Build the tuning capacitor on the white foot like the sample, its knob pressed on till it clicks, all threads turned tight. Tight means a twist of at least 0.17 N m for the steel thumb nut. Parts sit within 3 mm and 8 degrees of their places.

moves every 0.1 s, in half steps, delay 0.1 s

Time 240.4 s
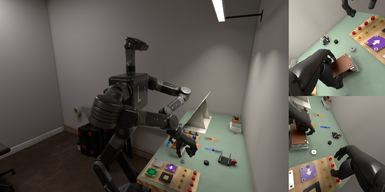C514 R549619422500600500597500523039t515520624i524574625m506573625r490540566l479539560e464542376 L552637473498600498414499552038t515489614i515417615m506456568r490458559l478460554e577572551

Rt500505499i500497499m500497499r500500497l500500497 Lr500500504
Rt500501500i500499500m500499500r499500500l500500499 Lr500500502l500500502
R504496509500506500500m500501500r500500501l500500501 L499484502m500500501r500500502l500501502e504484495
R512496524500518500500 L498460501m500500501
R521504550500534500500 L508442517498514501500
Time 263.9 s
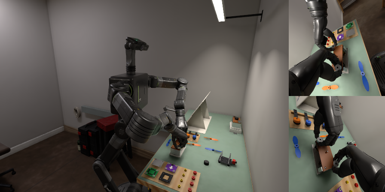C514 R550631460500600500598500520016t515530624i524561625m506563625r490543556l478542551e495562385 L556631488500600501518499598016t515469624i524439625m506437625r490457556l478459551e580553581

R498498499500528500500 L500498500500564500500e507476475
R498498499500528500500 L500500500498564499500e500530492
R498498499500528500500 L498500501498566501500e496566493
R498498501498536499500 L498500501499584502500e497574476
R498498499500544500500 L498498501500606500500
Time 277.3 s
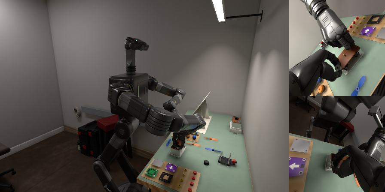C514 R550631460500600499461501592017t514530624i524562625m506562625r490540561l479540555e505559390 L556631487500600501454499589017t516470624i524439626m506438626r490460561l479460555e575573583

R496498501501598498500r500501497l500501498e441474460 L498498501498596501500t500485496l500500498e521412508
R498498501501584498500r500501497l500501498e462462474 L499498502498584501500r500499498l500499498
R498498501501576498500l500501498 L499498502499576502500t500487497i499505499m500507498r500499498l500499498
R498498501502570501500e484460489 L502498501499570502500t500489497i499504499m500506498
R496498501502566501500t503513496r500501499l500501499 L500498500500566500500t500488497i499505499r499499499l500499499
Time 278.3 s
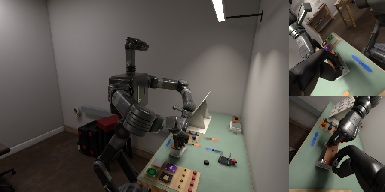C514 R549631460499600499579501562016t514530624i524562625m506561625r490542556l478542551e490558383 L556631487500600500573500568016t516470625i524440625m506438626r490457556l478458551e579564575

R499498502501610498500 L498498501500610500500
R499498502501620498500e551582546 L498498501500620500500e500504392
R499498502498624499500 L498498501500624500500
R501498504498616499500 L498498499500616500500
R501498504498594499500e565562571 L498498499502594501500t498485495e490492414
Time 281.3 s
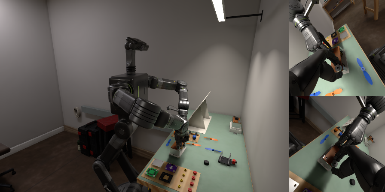C514 R550631460500600499527501596026t515526624i524567625m507567625r490539565l479539559e497553385 L556631488500600501518499598027t516474625i523433626m506432626r490461564l478461558e576565585

R498498501502404501500 L498498499500406500500r500499501
R499498502500394500500 L502498499498394499500
R499498504500386500500 L502498499499384498500l500500501
R499498504500382500500e583508566 L502498499501380498500
R499500502500396500500 L498498499501396498500
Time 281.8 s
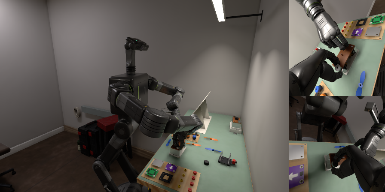C514 R550630460500600500440500580026t515526624i524567625m507567625r490540566l479539559e512561395 L556631487499600500433499574027t515474625i523433626m506432626r490460566l479461560e572584578

R498502499498420499500 L498500499501420498500e484550427
R497502497498454499500 L498502501501452498500
R498500499498480499500
hold
hold
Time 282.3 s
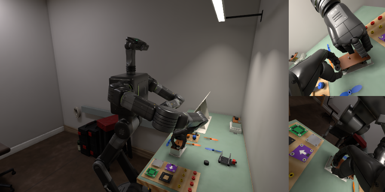C514 R550631460500600500414500552026t515526624i524567625m507567625r490540566l479539559e519561402 L556631487500600500410500543027t515474625i523433626m506432626r490460566l479461560e569591569

hold
R498498499t500505500i500497500m500495500 L500498500t500494500i500506500m500506500
L501498498500502500500
R498498499500502500500t500505500i500497500 Lt499494500i500506500m500506500
Rt500499500i500496500m500501500 L500498500500504500500t500499499i500506499m500501499
R498498499500504500500i500499501 Lt500499499i500504500
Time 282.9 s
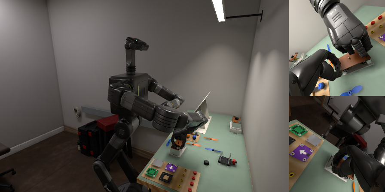C514 R550631460500600500415500552020t515529625i524564625m507564626r490540566l479539559e519561402 L556631487500600500410500544019t515471625i524438626m506437626r490460566l479461560e569590569

R498498499500506500500t500506499i500499500m499496499 L498498501500506500500t500491498i500503499m500505498l500500499
R498498501500522500500t501511497i499497498m499494498r500500497l500500497 L498498501500520500500t501485497i499504499m500507498r500500497l500500497
R499498502500542500500t501508498i499498499m500495499l501500497e472498473 L498498501500542500500i499504498l501500497
R498498501500576500500t501507498i499497499 L498498501500576500500i499505498r500500497
R498498501500602500500t501509497m500496498r500500497l501501498e430494440 L498498501500602500500t500487496m499507498r500500497l501499498e520426581
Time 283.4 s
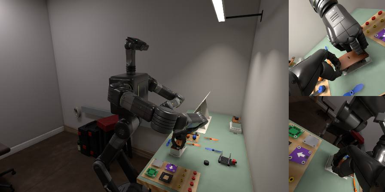C514 R550631460500600500426500568018t515531624i524564625m506563625r491540563l479539557e514561397 L556631487500600500420500560016t516470625i524440626m507438626r490460563l479461557e571586575

R498498501501616498500i499496499m500495498l500500498 L497500503500618500500t500485495i499506498m499507497l500500498
R498498501501618498500r500500497l500500498 L497500503499620502500t500483495i499507498m499508497r500500497l500500498
R498498501502606499500t501509498r500500497l500500498e430482455 L498498501499606502500r500500497l500500498e526408524
R499498502502592501500l500501498 L499498502498592501500t499484495l500499498
R500498500500584500500t501511497r499501498l500501498e467462478 L499498502498582501500r500499497l500499498
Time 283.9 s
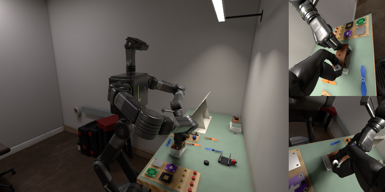C514 R549631460500600499506501600017t514531624i524563625m506563625r491540559l479540554e497557385 L556631487500600501497499600016t516469625i524440625m506438626r490460559l479460554e577565585

R499498502500576500500i499496499r499501498l500501498e481458486 L502498501499576502500
R499498502501572498500t501512497 L502498501500570500500
R499498502500568500500m499494498r500501499l500501499 L500498500500568500500r499499499l500499499
R499498502500568500500t502514496i499495498l500501499 L500498500499568502500e499538475
R499498502500574500500r500502499 L498498499499576502500
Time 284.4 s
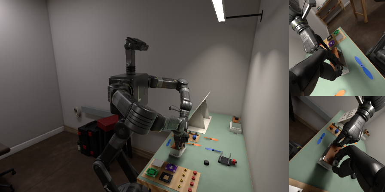C514 R549631460500600499562501579017t514531624i523563625m506563625r490541557l478541551e492554383 L556631487501600501554499584016t516469625i524440626m506438626r490459557l478459552e579560579

R499498502501582498500 L498498499499584502500r500498499l500500499
R499498502501594498500 L496498499500594500500
R502498501501608498500e521576527 L496498499500606500500
R502498501501620498500 L496498499500618500500
R502498501501624498500 L498498499500624500500
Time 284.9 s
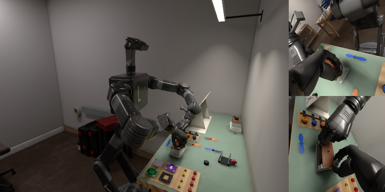C514 R549631460500600500600500507016t514531624i523563625m505562625r490543556l478542551e493570386 L557631487500600500599500517016t517470625i524440625m506438626r490457556l478459551e580566562

R502498501498618499500e576576574 L496498499500618500500e492494391
R499496502498596499500 L496498499502598501500t497484495
R499496502498568499500 L496496501502570501500
R499498502498536499500 L496498501502538501500
R499498502498514501500t504513496m500493497
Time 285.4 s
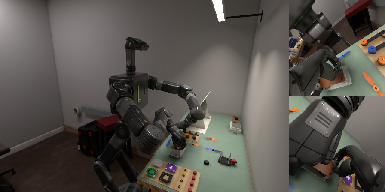C514 R549631460501600501583500444016t513532624i523563625m505563625r490543556l478542551e504584399 L557631487499600500587501452016t516469625i524440626m506438626r490457556l478459551e578565545

hold
hold
R499498502499498502500t503511497i499496499m500494497 L496498501501498498500t497486496m500506498
R499496502499494502500t501505499i500498500m500498499 L496498501501494498500t499494499i499503499m500503499
R499496502499476502500t500499500i500501500m500501500 L496496501501478498500t500501500i500499500m500499500
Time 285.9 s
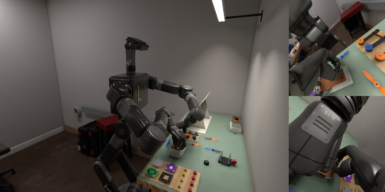C514 R549631460501600500581500442016t514531624i523563625m505563625r490543556l478542551e505584400 L557631487500600500587500450016t516469625i524440626m506438626r490457556l478459551e578565545

R498494501500454500500t500499500m500501500e477466464 L496494501500456500500t500501500
R499494502500422500500t500498500i500502500m500501500 L498494501500422500500t500501500i500498500m500498500e510504567
R498496501500396500500t500498500i500502500m500502500 L497496503500396500500t500502500i500498500m500498500
R498498501498380501500i500501500 L499498504500382500500t500504500i500495500m500496500
R496498499499376502500i500499500m500501500e437418444 L497500503500378500500t500504499i499494499r500501502l500501501e499502612
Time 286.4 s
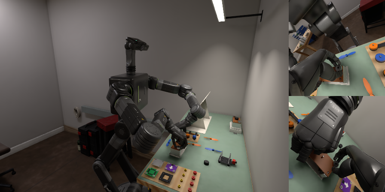C514 R549631460500600499600500502023t514528624i524566625m505566625r490543556l478542551e494572387 L556631487500600500599500511024t516474625i524436626m506434626r490457556l478459551e580566561

R498498499500384500500t500499500i500499500m500501500r500499502l500499501 L499498502500386500500t499501499i499496499m500498499r500502506l501502505
R498498499502396501500i500500501r500498502e490418478 L499498504500396500500t499499499r500502504l501501504
R499498502502408501500i500501500m501501500r500499504l500500503e522410496 L498498501498408499500r500502506l501501503
R502496501502422501500i500502500r500499504l501499503 L498498501498422499500i500501500r500501505l501502503
R502496499500434500500t501499500l501497504 L498498501498434499500
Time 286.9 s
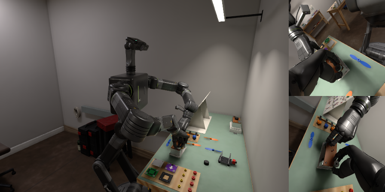C514 R549631460500600499566501575024t514527624i524566625m506567625r490541560l478541554e493552383 L556631487500600500559500581027t515474624i523432625m506432625r490460563l479461556e578564579

R502498499500440500500l501498504 L498498501500438500500l500500502
R501498498500436500500r500500502l500499504e518508509 L498498501500434500500r500500501l500500501e492506529
R499498502500428500500r500500502e508552507 L496498501500428500500r500500501l500499501
R496498501502420501500r500500502e510568509 L498498501500422500500l500500501
R497498503502412501500r500500502l501500501 L498498499500414500500
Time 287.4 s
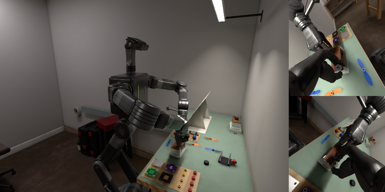C514 R550631460500600499523501597026t515526624i524567625m506567625r490541563l478539558e498554385 L556631487500600501514499599027t515474624i524433625m506432625r490460566l479462558e576566586

R498498501500402500500r500500502 L500498500500402500500l500500501
R499498504500392500500r500500502 L501498498498392499500
R499498502500382500500e579510558 L501496498499382498500
R498500501500386500500 L501498498501384498500
R500500500500404500500 L498500499501402498500
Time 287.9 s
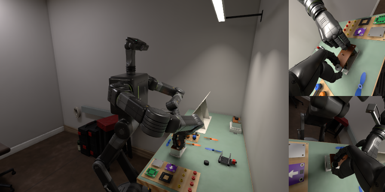C514 R549631460500600500442500582026t515526624i524567625m506567625r490541566l479539559e513560396 L556631487499600500436500577027t515474624i524433625m506432625r490460566l478461559e571584577

R498502501498428499500e547498545 L498502501501428498500
R498500499498462499500 L498502501501462498500
hold
R498500499
L498498501502500501500
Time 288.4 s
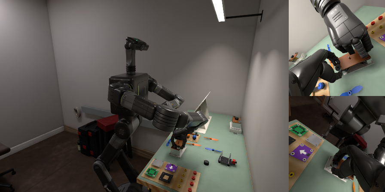C514 R549631460500600500414500551026t515526624i524567625m506567625r490541566l479539559e519560402 L556631487500600499410500544027t515474624i524433625m506432625r490460566l478461559e569591569

hold
hold
R500498500t500501500m500499500 L501498498i500499500m501501500
R501498498500502500500t500505500i500496500m500495500 L501498496500502500500t500496500i500503500m501505500
hold
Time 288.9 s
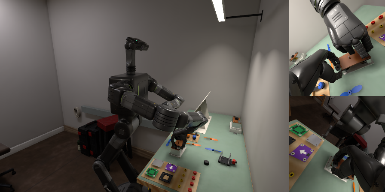C514 R550631460500600500414500552025t515526624i524567625m506567625r490541566l479539559e519560402 L557631487500600500410500544027t515474624i524433625m506433625r490460566l478461559e569591568

R499498498500504500500t500504500i500496500m500495500 L500498500500504500500t500496500m500505500
R498498499t500499500m500499500 Lt500501500i500503500m500505500
R498498499500506500500t500505499m500497499 L499498502500506500500i500503501m499500500
R498498499500520500500t501511497i499496499m500495497r500500497l500501498 L498500501500522500500i500503501
R498498499500542500500t502515496i499494498m500493497l501500497 L498500501500544500500i500504500e514468539
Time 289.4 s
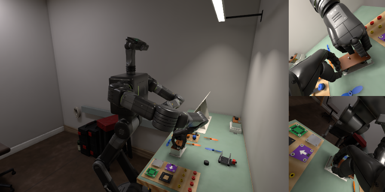C514 R550631460500600500416500555019t515529624i524564625m506563626r490541566l479539559e518560401 L557631487500600500412500547021t515473624i524438626m506437626r490460566l478461559e569590570

R498498501500576500500r500500497l501500497e451498454 L498498501500576500500i500506500
R498498501501602498500i499493498m500492497r500500497l501500497 L498498501500602500500t500499500i500502500
R498498501501616498500r500500497e420490437 L497498503500616500500t500493499i499503499m500503499r500500499
R498498499501616498500r500500497l500500498 L497500503499618502500t501488497i499506497m500506498r500500497l501499498
R498498499500606500500i499494498r500500497l500500498 L497498503498606501500t501486496i499508497m500507497l501499497e527404522
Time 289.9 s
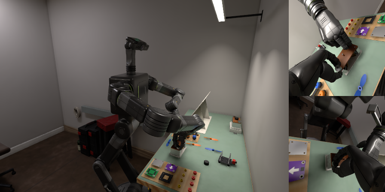C514 R550631460500600499481501598016t515531624i524563625m507562625r490540560l479539554e503558389 L556631487500600502473498596017t516471624i524439626m506438625r490460565l479461559e574574584

R500498500501594498500e451470469 L499496502497592503500r500500497
R500498500501584498500 L501496502498582501500t500488497i498509497m500508497r500500497l501500498
R498498499501576498500r499501498l500501499e477458485 L502496501499574502500r500500497l501500498
R498498501502568501500e488468492 L502496501500568500500r500500497l500500498
R497498503502564501500 L500496500500564500500r500500497l500500498e505506476
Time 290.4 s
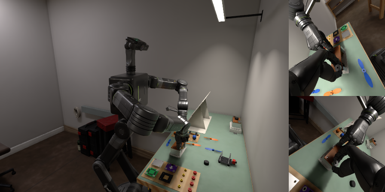C514 R550631459500600499543501590016t515531624i524563625m507562625r490541558l479540552e495551384 L557631487500600501534499594016t516470624i524440625m506438625r490460561l479461555e579559581

R497498503500564500500t502513496r500501499l500501499 L498496501499566502500e498538479
R497498503500572500500 L498496501499574502500t499487496i499508497m500507497r500499498l500499498e496550470
R498498501500580500500 L498496501498582501500
R498498501500590500500r500502499l500501499 L498496501498590499500
R499498502498604499500 L498496501500602500500i499507498r499499499l500499499
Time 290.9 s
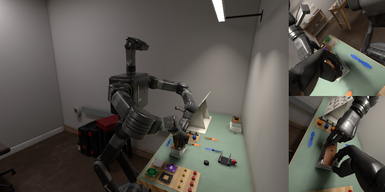C514 R549631459499600500585501552016t515531624i524563625m507562625r490542556l478541551e490561383 L557631487500600500581500559016t516471624i524441625m506439625r490459558l479460552e579567572

R499498502499616498500e543580539 L498496501500614500500e505498397
R501498502499624498500 L498496501500622500500
R501498502501620498500 L500496500500618500500i498506498r500499499l500499499
R499498502500602500500e567564570 L500496500500600500500e491488410
R499498502498576499500 L500496500500576500500
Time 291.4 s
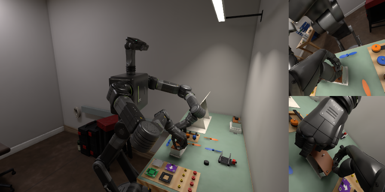C514 R550631460500600501593500464016t514531624i524562625m507562625r490543556l478542551e502579395 L557631487499600500596501472016t516471624i524441625m506439625r490458557l478458551e578567549

R499496502498542501500 L500496500501542498500
R499498504498518501500
Rt504514496
hold
Rm499493498 Lt498487497r500499499
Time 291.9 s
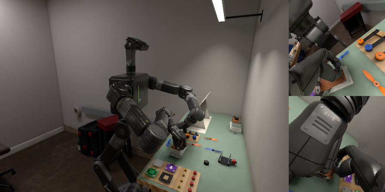C514 R550631459501600500581500441016t514531624i524562625m507562625r490543556l478542551e505582399 L557631487499600501586501449016t516471624i524441626m506439625r490458556l478458551e578565544

R498498501500498500500t502506499i499497500m500497499 Lt499494499i499503499m500503499
R499498502500496500500t499500500i500501500m501500500 L498498499498496499500t500501500i500499500m500499500r500501500
R498496501499484502500t500499500m501501500 L498496499498484499500r500501501
R499494502498464501500t500499500i500502500m500502500 L498494501498464499500t500502500i500499500m500499500
R499494502498434499500t500499500i500502500m500502500 L499494502501436498500t500502500i500499500m500498500e509502557
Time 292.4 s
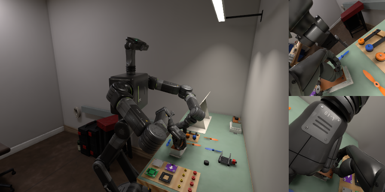C514 R550631460500600500586500449020t514528624i524564625m507564626r490543556l478542551e504581397 L557631487500600500591500458020t517473624i524438626m506437625r490458556l478458551e578566546

R499496502500406500500t500498500i500502500m500502500 L499498502501406498500t500503500i500498500m500497500
R496498499500386500500i500501500m500502500e427422429 L499498502500386500500e506504602
R496498499499378502500t499499499 L498498501500378500500t500500499i499498499
R496498499500384500500t500500499m500501499r500499501l500499501 L497498503500386500500t500499500i499497500m500499500r500501502l500501501
R499498502502396501500i500501500r500499502l501497503 L497500503500396500500t499499500i500496500m500499500r500501504l501503503e494494592
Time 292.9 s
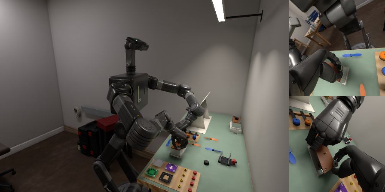C514 R549631460499600499597501525024t514526624i524565625m507566626r490543556l478542551e491564384 L557630486500600501594499533025t517474624i524436626m506434625r490458557l478458551e579567568

R499496502502408501500t501500500r500498506l500499504e505422489 L499498504498408499500i500498500m500499500l500501503
R499496502502418501500r500499504l501498504e527412500 L499498502498418499500r500501506l500500504
R500496500502430499500t500500501r500498506l501499505 L499498502498430499500l501501505
R501498498500438500500i500501500r500499505 L498500501499438502500r500500504l500500503
R502496499500440500500l500501503e524480511 L498498501500440500500r500500502l500500502e492502529
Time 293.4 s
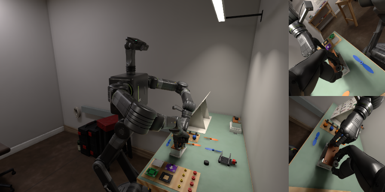C514 R549631459500600499555501583025t515526624i524567625m507567625r490540564l479539557e495547384 L557631487500600501547500588026t516474624i524433626m506433625r490460564l479460557e578564581

R502498501500434500500l500500502e509532505 L498498501500434500500r500500502l500500502
R497500503500426500500r500500501e503572505 L496498501500426500500l500500501
R495498503500418500500e511576512 L496498501500420500500
R498496501500408500500 L498498499501410498500l501501501
R498498501500400500500 L500498500501398498500l501501501
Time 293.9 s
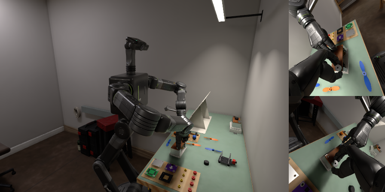C514 R550631459500600499497501600025t515526625i524567625m507567625r490540566l479539559e499558387 L556631487500600501489499599026t516474624i524433626m506433625r490460566l478460559e575570586

R499498502500388500500e578516554 L501498498498386499500
R499498502500382500500 L502496499498380499500
R499498502499388502500e579502565 L500498500499388498500
R498502501499408502500 L500500500501408498500
R498502499498440499500 L498502499501440498500
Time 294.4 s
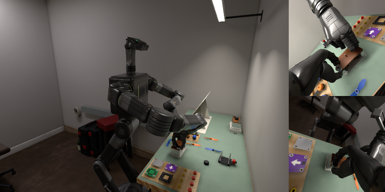C514 R550631460500600500422500562025t515526625i524567625m507567625r490540566l479539559e516561400 L557631487499600499417500555026t516474624i524433626m506433625r490460566l479461560e570589573

R498502499498470499500 L498502499502468499500
hold
R498498499 L498498501
hold
Rt500504500i500498501m499498501 Lt499498500i500503500m500503500
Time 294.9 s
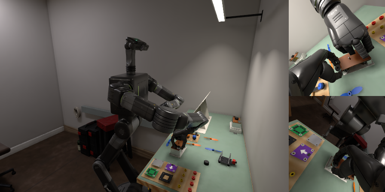C514 R550631460500600500414500552025t515526625i524567625m507567625r490540566l479539559e519561402 L557631487500600500410500543026t516474624i524433626m506433625r490460566l479461560e569592568

Rt500506500i500496501m499496501 L498498501500502500500t499496500i500505500m500505500
R498498499500502500500i500495500m500495500 L500498500i500505500m500505500
Rt500501500i500493500m500494500 L500498500500504500500t500496500i500506500m500503500
R498498501500504500500m500499499 Lt500501500i500506499m500500499
Rt501507498i499496499m500497498 L498500501500504500500t500499500i500501500m500502500
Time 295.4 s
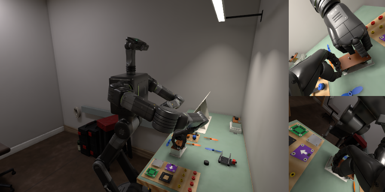C514 R550631460500600500415500553019t515529625i525562627m506563626r490540566l479539559e518561402 L557631487500600500411500545019t515472625i524439626m506437626r490460566l479461560e569591569

R498500499501506498500t502514496i498495497m500495497r500500497l501501498 L498500501500506500500t501493499i499502499m500504499r500500499l500500499
R500500500501522498500i499496498e487494486 L498500501500522500500t501489497i499504498m500506498r500500497l500500497
R498498501500546500500i499495498r500500497l501500497 L498498501500544500500i499505498l501500497
R498498501500580500500t502511497r500500497l500500497 L498498501500580500500t500489497i499506498m500507497r500500497e520444568
R498498501500606500500r500500497 L498498501500608500500r500500497l501499497
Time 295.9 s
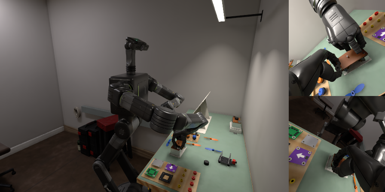C514 R550631459500600499433500574017t515531624i524562625m506563625r490540562l479539556e513561397 L557631486500600501426499567017t516470624i524439625m506438625r490460563l479461557e571586576

R498498499501616498500r500500497l500500498e416492436 L497498503500618500500t500488497i499507499r500500497
R498498499501614498500r500500497l500501498 L497498503499616502500t500486496i499507498m500507497r500500497l500500498
R498498501502604499500 L497498503499604502500t500486496i499508498m500508497r500500497l500500498e525410520
R499498502502592501500t502512497i498494498m500494498r500501498l500501498e451472469 L498498501497590503500l500500498
R500498500500582500500t502511497m500495498r500501498l500501498 L499498502498580501500t500486496r500499498l500499498
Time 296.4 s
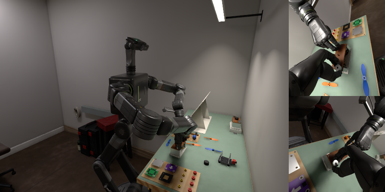C514 R550631459500600500514500599016t514531624i524562625m506563625r490540558l479540553e496558385 L557631487500600501505499600016t515470624i524440626m506438625r491460559l479460553e576566585

R499498502500576500500 L499498502499576502500
R497498503501574498500r499501499e465508486 L499498502500576500500
R497498503500574500500l500501499e456548487 L499498502500574500500r499499499l500499499
R497498503500576500500e450582494 L499498502498576499500e498538470
R499498502500584500500t503513496m500494498r500502499e453602505 L499498502500584500500
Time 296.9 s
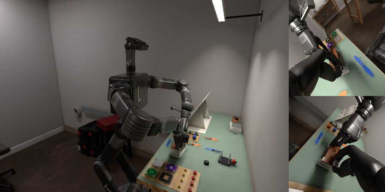C514 R549631460500600500573501569017t514531624i524562625m506563625r490542557l478542551e488562382 L557631487500600500566500575016t516470624i524440626m507438625r490459557l478459551e579562578

R500498500500596500500t503514496i499493498m499493498 L499498502499596502500r500499499
R500498500501608498500t503515496 L499498502500608500500
R502498501499620498500i499492498 L499498502500618500500
R502498501499620498500 L499498502500618500500
R502496501498600499500e557566560 L500498500500600500500t499486496r500499499
